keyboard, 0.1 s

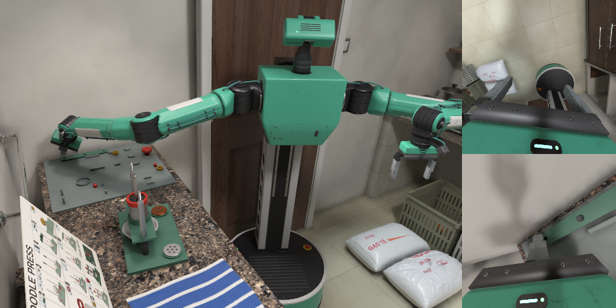R -716 763 1390, -46 78 42, 89 44 14, 0. L 639 625 1045, 0 100 0, -100 0 -7, 110. Base. Camera 814, 2 47 88, 100 -3 0

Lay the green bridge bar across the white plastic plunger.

R> a2 f2
